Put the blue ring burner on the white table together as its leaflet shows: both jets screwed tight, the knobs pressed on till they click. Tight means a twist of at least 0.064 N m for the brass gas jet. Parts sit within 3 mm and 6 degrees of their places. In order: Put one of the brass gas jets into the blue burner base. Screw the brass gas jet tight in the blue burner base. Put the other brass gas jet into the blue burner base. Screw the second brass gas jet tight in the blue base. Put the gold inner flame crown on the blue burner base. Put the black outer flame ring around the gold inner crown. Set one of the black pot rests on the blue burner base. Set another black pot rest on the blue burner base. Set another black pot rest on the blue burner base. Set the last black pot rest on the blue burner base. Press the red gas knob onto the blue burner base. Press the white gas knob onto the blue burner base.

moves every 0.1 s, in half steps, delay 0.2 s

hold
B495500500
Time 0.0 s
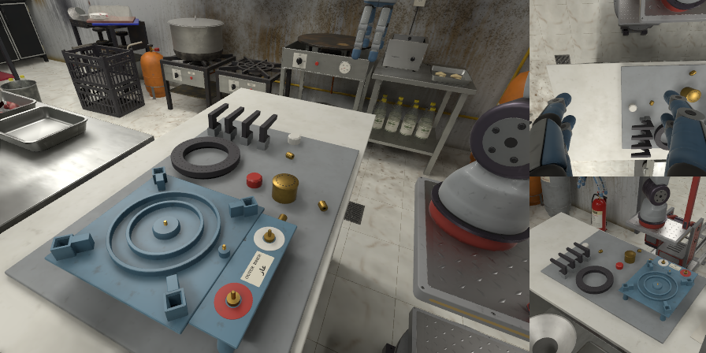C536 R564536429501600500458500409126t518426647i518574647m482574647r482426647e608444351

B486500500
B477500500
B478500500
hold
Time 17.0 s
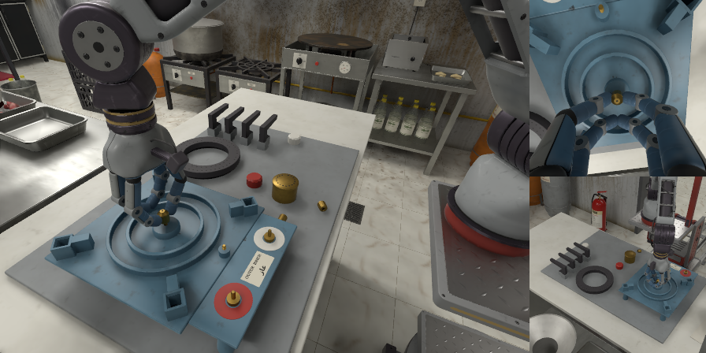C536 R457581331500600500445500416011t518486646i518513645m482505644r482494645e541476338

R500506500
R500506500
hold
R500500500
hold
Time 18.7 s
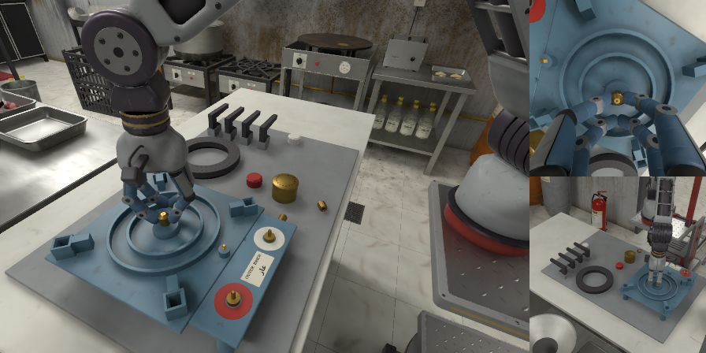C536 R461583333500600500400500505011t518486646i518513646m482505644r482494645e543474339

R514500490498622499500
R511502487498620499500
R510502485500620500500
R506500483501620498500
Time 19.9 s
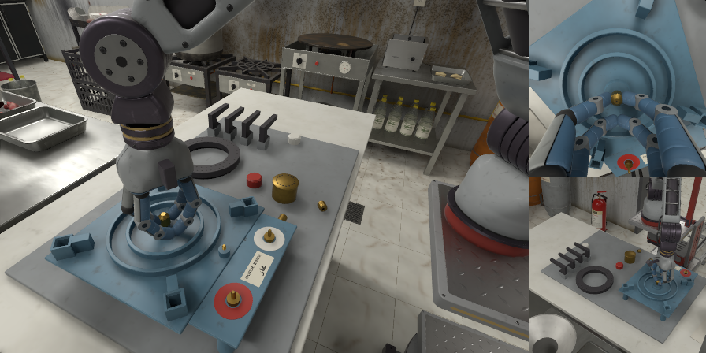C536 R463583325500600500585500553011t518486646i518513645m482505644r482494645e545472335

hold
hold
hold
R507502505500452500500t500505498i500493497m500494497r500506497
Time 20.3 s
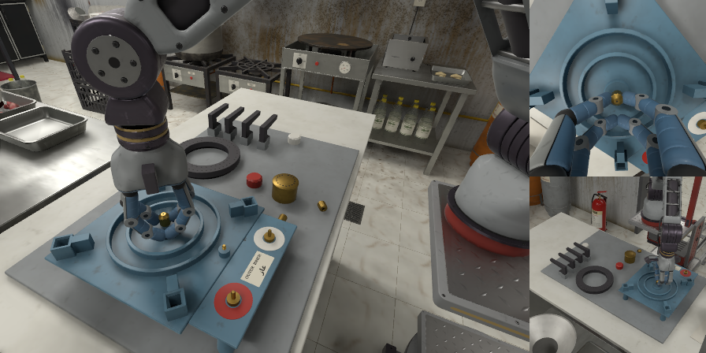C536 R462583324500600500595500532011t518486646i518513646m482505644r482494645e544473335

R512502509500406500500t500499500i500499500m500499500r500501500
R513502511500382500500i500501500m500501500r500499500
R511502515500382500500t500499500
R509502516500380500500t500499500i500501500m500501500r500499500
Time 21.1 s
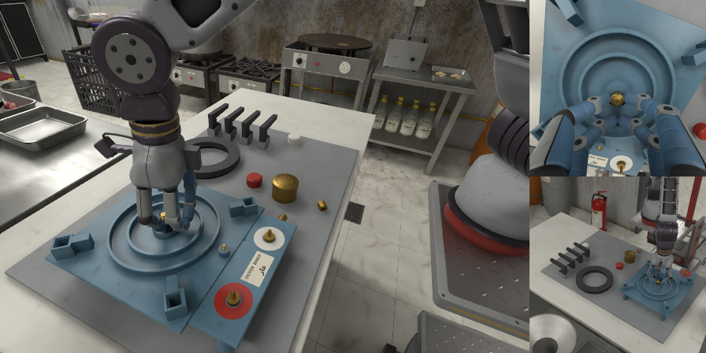C536 R465583329500600500500500600016t518483646i518515646m482507645r482492645e545471337

R490500515501382503500t500501500m500506501r500494501
R487500512502382501500m500508501r500493501
R486500510502380501500t500500501i500501500m500508501r500493501
R482502508500380500500t500499501i500501501
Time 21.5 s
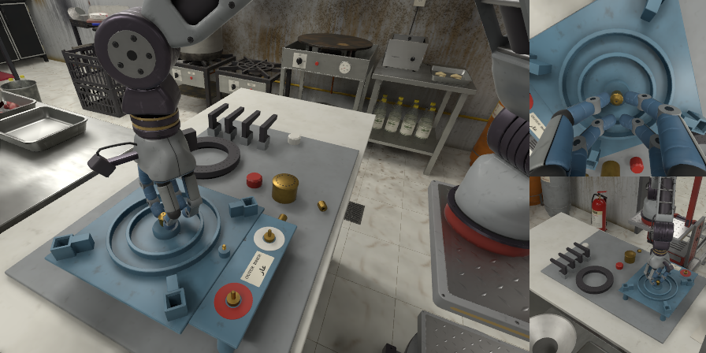C536 R464583332500600500426500567018t518483645i518517646m482511645r482488646e545472339

R482500504500380500500m500503501
R481500499500380500500
R483500494499380502500
R484500492499382502500
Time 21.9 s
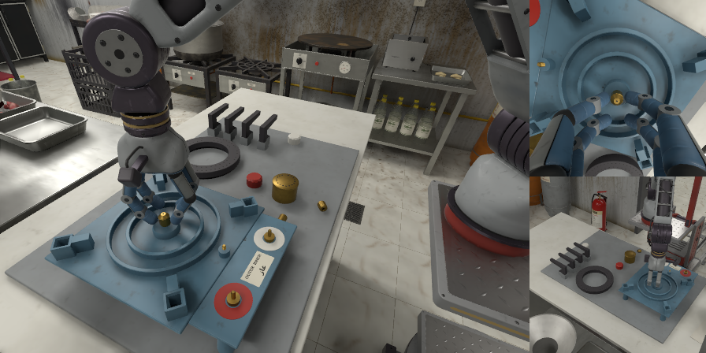C536 R460583333500600500401500489020t518482647i518518647m482517646r482483646e543474339

R487500489502382501500
R488500487502380501500
R491500484499380502500
R496500482499380502500
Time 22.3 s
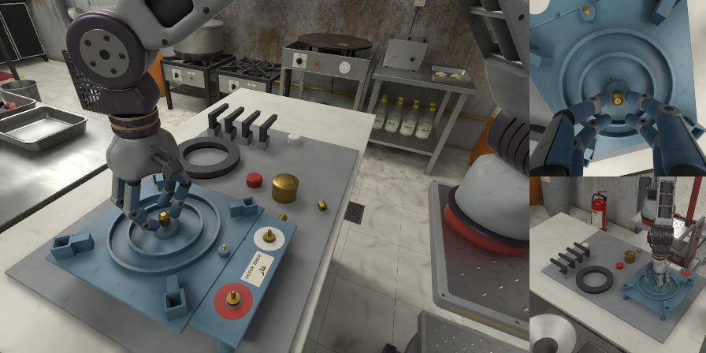C536 R457583331500600500441500419020t518482647i518518647m482518647r482483646e540476338

R499500480502380501500
R503500482502380501500
R506500483500382500500
R510498485499382502500
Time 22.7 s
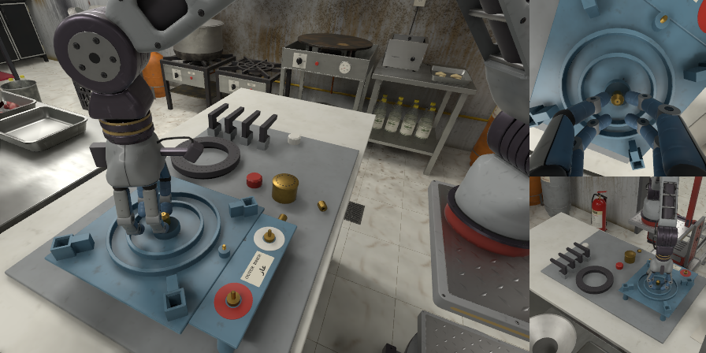C536 R456583328500600500521500402020t518482647i518518647m482518647r482483646e540477337

R511500487499380502500t500502500i500498500m500498500r500501500
R514500490500380500500t500505500i500494500m500495500r500504500
R515500493502388501500m500495500
R512500496502428501500t500505500i500498500m500495500r500504500
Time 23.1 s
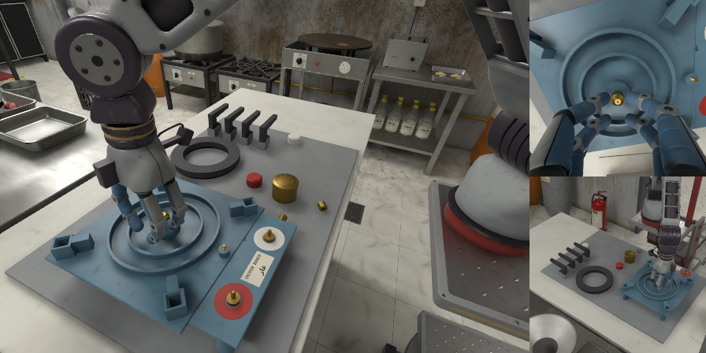C536 R458583325500600499587500450018t518483647i518517647m482517647r482483646e541476335

R506500500500470500500t500501500i500497499m500498500r500501500
Rt500506497i500491496m500493497r500506497
R500500500t500510495i500484493m500488494r500512495
Rt500512495i500482492m500485493r500514494
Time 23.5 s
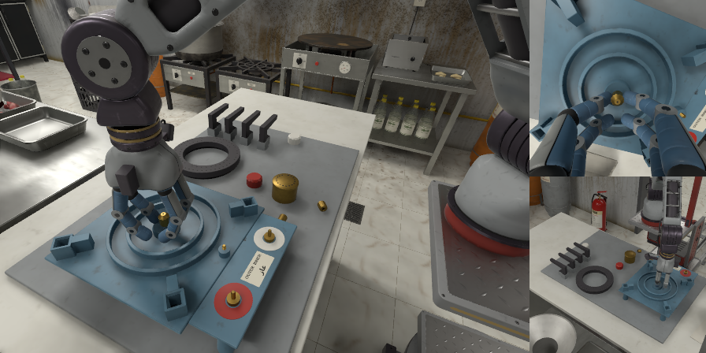C536 R460583324500600500600500491014t518485647i518515647m482512647r482487646e542474335

Rm500490495
Rt500512495
R496500500500526500500
R489500502500570500500
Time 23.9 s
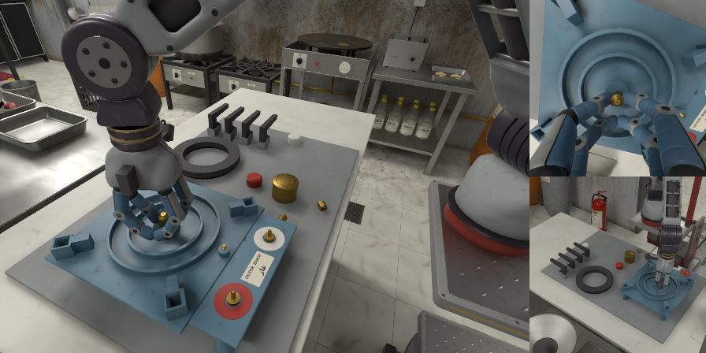C536 R460583324500600500600500491011t518487646i518514646m482505643r482493643e542475335

R485500505500604500500
R486500510500616500500
R487500512500620500500
R490500515498620499500
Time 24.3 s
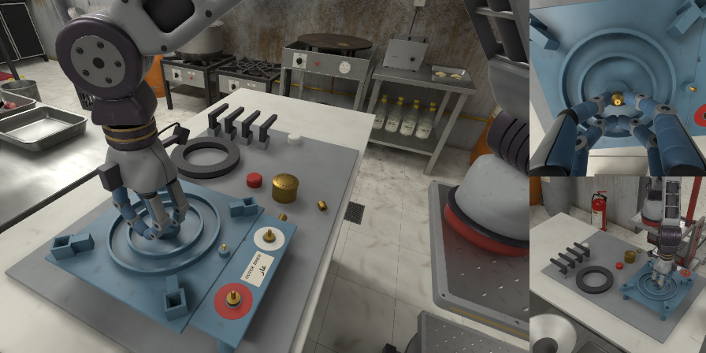C536 R458583325500600500582500443011t518487646i518514646m482505643r482493643e541476335

R492500516498620499500
R496500518499620497500
R499500519501620498500
R504500518500618500500
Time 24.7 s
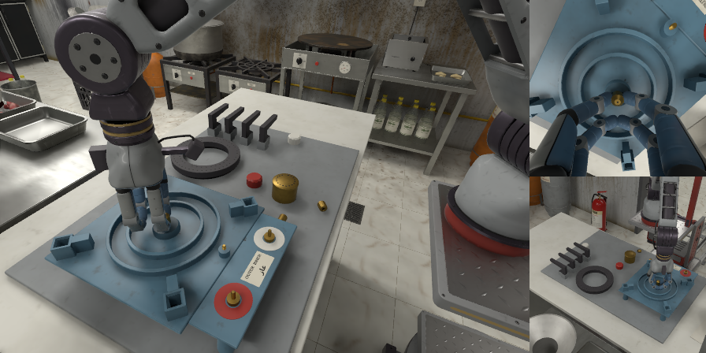C536 R456583328500600500513500401011t518487646i518514646m482505643r482493643e540477337

R506498517500618500500
R511500515500620500500
R513500511500620500500
R515500510498620499500
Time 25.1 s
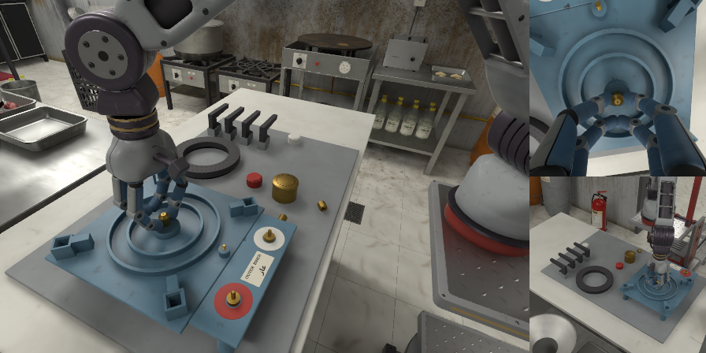C536 R457583332500600500435500424011t518487646i518514646m482505643r482493643e540476338

R517500506498620499500
R518500503499620497500
R518500498501618498500
R517500496501620498500
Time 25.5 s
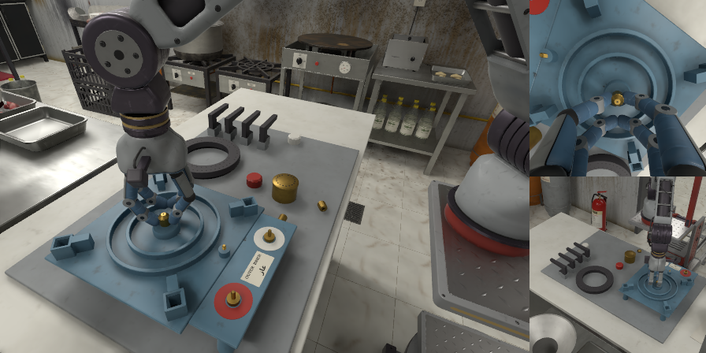C536 R461583333500600500400500498011t518487646i518513646m482505643r482493643e542474339

R516500491500620500500
R513500488500620500500
R510500485500620500500
R506500483498620499500
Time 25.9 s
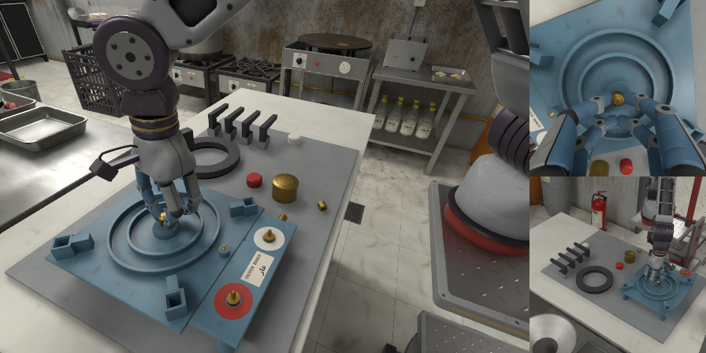C536 R464583332500600500431500573011t518487646i518513646m482505643r482493643e544472339

R504500482498620499500
R500500483499618497500
R496500483501618498500
R491500484501620498500
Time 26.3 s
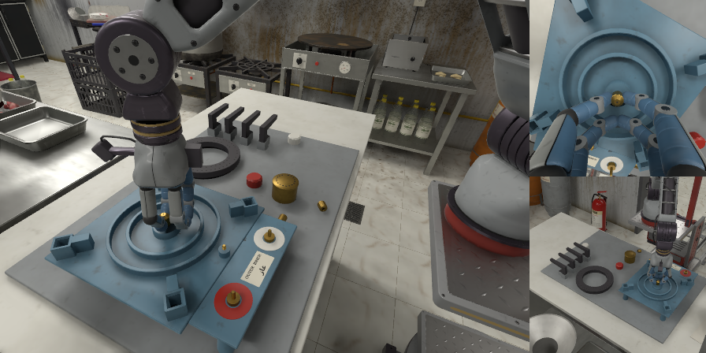C536 R465583328500600500508500600011t518487646i518513646m482505643r482493643e545471337

R490500486500620500500
R487500489500620500500
R488500491500594500500
R493500497500550500500
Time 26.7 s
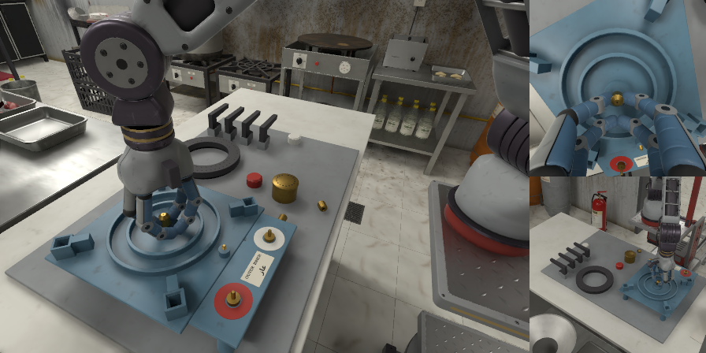C536 R463583325500600500579500561011t518486646i518513646m482505643r482493643e544472336

R498500499
R500500500500502500500
Rt500511496i500486495m500494498r500506498
R502500501500492500500t500507497i500491497m500497499r500502499
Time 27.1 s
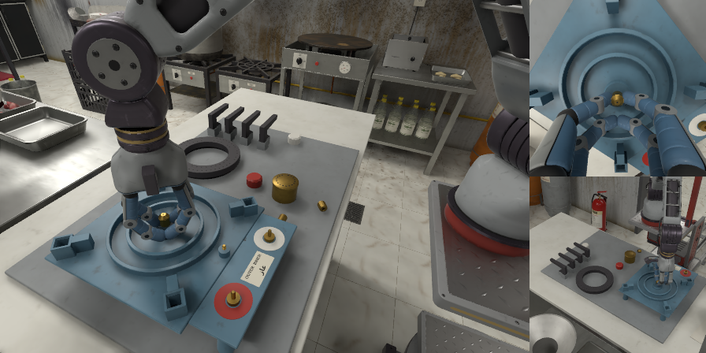C536 R462583325500600500595500533011t518487646i518513646m482505643r482493643e543473335

R507498503500454500500t500502499i500497499m500499500r500501500
R512498507500410500500t500499500i500500499m500500499r500500499
R513498511500386500500i500501500m500501500r500500499
R511500515500382500500r500499500
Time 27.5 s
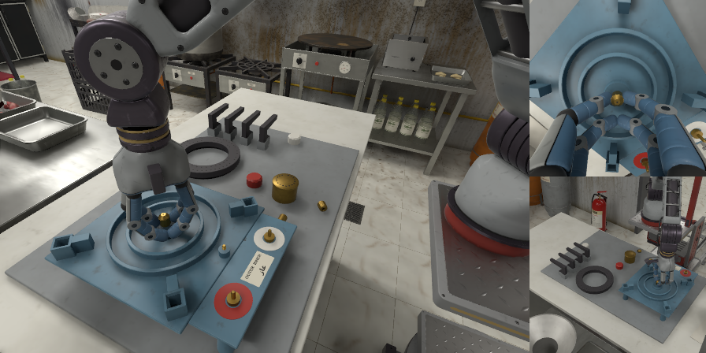C536 R463583325500600500586500551013t518486647i518514647m482506644r482493644e544473335

R509500516499382502500t500499500i500501500m500501500r500499500
R506500517499380502500t500497500i500503500m500503500r500497501
R502500518500380500500t500497499r500498500
R497500518502380501500m500504500r500497500
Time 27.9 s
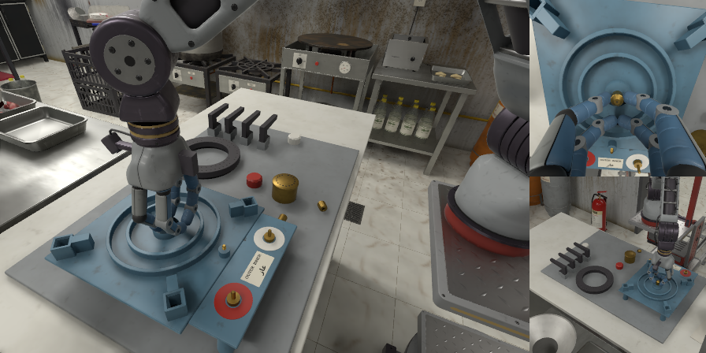C536 R465583328500600500521500598016t518484647i518516647m482507644r482491644e545471337

R491500518502380501500t500500499m500506502r500495502
R490500515499380502500t500501500m500507502r500494502
R487502512500380500500m500506502r500494502
R486500510500382500500t500500501
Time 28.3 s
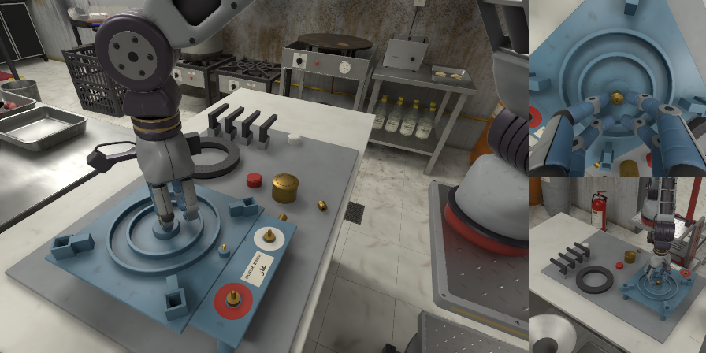C536 R464583331500600500441500581020t518482646i518518647m482512645r482487645e545471338

R483500506502382501500m500503501
R482500504499380502500
R481500499499380502500r500499501
R482500497500380500500
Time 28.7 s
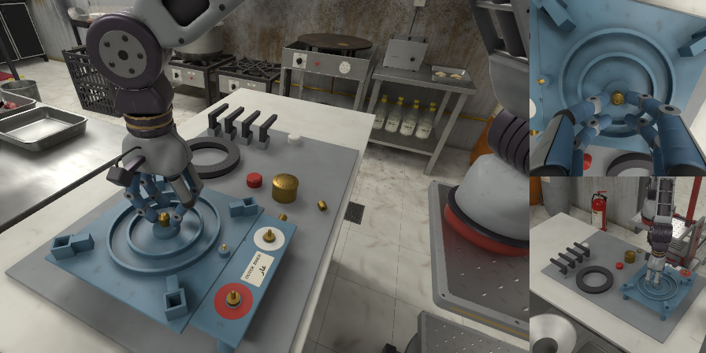C536 R461583333500600500401500510020t518482647i518518647m482517646r482483646e543473339

R484500492502380501500
R485500488501380503500
R489500485499382502500
R491500484500382500500
